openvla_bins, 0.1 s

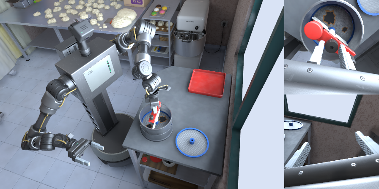R -237 305 956, 92 27 -29, -38 38 -84, 110. L 71 79 1089, 12 66 74, 11 73 -67, 35. Camera 1066, -11 -66 -74

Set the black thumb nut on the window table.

128 128 128 128 128 128 255 128 128 128 133 158 161 82
